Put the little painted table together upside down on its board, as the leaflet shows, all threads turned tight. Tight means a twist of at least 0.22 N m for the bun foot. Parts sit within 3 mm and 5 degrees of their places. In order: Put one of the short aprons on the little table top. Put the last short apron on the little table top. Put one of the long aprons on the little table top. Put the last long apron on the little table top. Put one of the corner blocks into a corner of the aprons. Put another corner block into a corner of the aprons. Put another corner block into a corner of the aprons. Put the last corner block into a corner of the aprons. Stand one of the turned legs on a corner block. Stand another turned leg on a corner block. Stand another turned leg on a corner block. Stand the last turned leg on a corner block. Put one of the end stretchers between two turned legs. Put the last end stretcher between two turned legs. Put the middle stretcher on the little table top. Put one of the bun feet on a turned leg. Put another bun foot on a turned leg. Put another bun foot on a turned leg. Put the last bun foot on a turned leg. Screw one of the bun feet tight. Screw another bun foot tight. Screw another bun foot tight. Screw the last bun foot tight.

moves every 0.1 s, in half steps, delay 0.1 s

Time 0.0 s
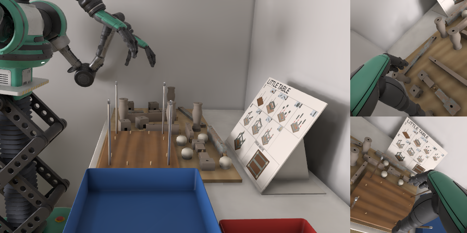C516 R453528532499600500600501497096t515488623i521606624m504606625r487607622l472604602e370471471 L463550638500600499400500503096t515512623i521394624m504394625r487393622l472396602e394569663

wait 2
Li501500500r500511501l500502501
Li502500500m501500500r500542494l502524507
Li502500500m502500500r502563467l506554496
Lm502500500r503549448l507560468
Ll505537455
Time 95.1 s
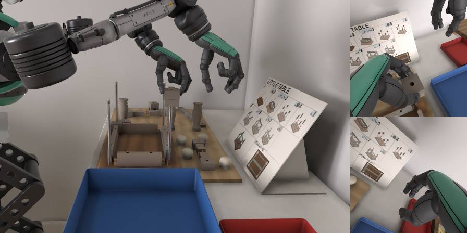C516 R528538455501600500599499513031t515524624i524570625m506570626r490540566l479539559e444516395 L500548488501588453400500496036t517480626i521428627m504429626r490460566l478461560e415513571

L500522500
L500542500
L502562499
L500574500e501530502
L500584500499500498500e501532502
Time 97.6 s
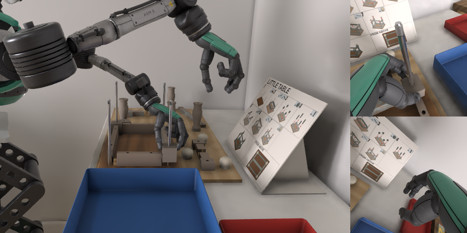C516 R528538455501600500599499513031t515524624i524570625m506570626r490540566l479539559e444516395 L500591488502588453400501498036t518480626i521428627m504429626r490460566l478461560e415534571

L500520500e495528498
L499516503
Lt495492497m500502499
Lt494489496m499503499
L501512497t493486494
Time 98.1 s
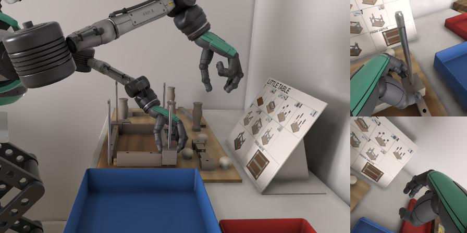C516 R528538455501600500599499513031t515524624i524570625m506570626r490540566l479539559e444516395 L500593488502588452400501498037t520480625i521427627m504428626r490460566l478461560e414537570

Lt493481494m499506498
Lt493478495m500507498
Lm501509497
Lm502511496
Lt495479495i500510498m502512496
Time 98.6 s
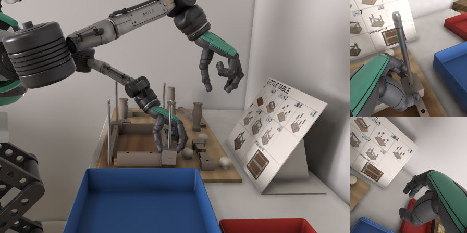C516 R528538455501600500599499513031t515524624i524570625m506570626r490540566l479539559e444516395 L500593488502588452400501498036t517479624i521427627m503428626r490460566l478461560e414537570

Lm502512496
hold
L501512502m500512496
Lm499512496
Lm498512496
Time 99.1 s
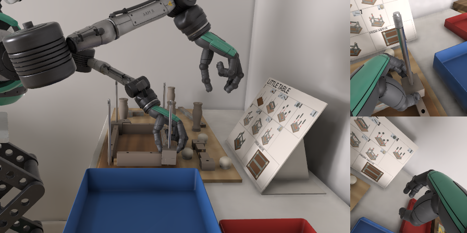C516 R528538455501600500599499513031t515524624i524570625m506570626r490540566l479539559e444516395 L500593488502588452400501498036t517479624i522427626m505428626r490460566l478461560e414537570

Lt496479495i499510498m498512496
hold
hold
Lt494498499i500493500m500494500
Lt492514499i500489500m500491500
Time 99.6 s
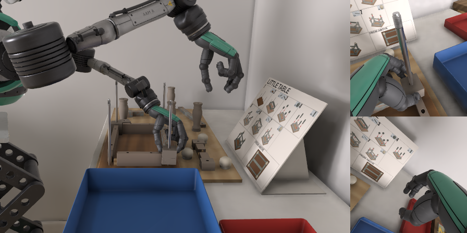C516 R528538455501600500599499513031t515524624i524570625m506570626r490540566l479539559e444516395 L500593488502588452400501498036t517479624i521427626m502428625r490460566l478461560e414537570

Lt492516499i500488500m501491500
Lt492518500i500491500m500491500
Lt492516500i500499500m500496500
Lt493510500i500503500m499499500
Lt494503500m499502500
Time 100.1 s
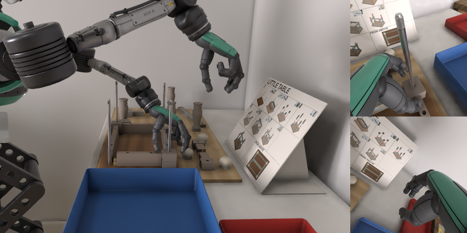C516 R528538455501600500599499513031t515524624i524570625m506570626r490540566l479539559e444516395 L500593488502588452400501498062t516493624i521415627m502416625r490460566l478461560e414537570

L497514499502500499500t495497500i500502500
Lm500501500
hold
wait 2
Le504482498
L501512497e510456493
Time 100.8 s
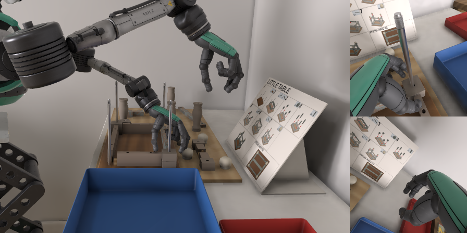C516 R528538455501600500599499513031t515524624i524570625m506570626r490540566l479539559e444516395 L500593488501588453400500498060t516493624i521418627m502418625r490460566l478461560e414537570

Le512444488
Le510444484
L499512498e510444478
Le509446472
Le507460472
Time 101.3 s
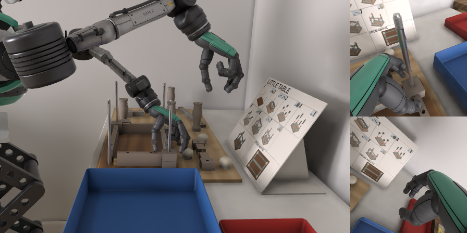C516 R528538455501600500599499513031t515524624i524570625m506570626r490540566l479539559e444516395 L500593488501588453400500498060t515493624i521418627m502418625r490460566l478461560e417523567

hold
hold
Lt498498500i501498500m501500500
L502502504t500495501i503498499m505500500
L501486511e495508522
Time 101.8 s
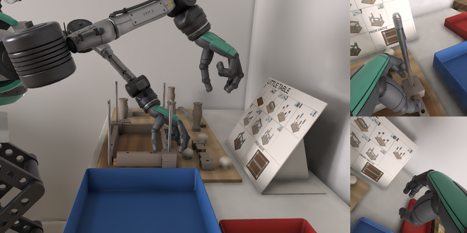C516 R528538455501600500599499513031t515524624i524570625m506570626r490540566l479539559e444516395 L500593488501588453400500498060t515493624i521417627m502418625r490460566l478461560e417517564

L502462519i501500499e488510541
L499440522t500497500m501502500e486494542
L497416521499498498500t501493500i500503500m500504500r500500498l501500498e485464534
L494402520497494499500t500501500i500502500m500499500r500500499l501500500e483448530
L490412544498486501500t500502500m500498500e475444540
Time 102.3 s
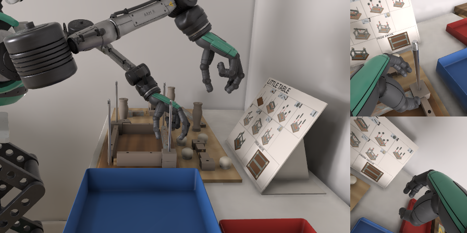C516 R529538455501600500599499513031t515524624i524570625m506570626r490540566l479539559e444516395 L500581493502588453400501497052t515486624i523417625m507420626r490460566l479461560e415515572

L485434573501476502500r500500501l500500501e464446552
L484448593500470500500e459456559
L482456599500468500500e452458559
L480460600501468502500e454466552
L480460600501468502500e452468549
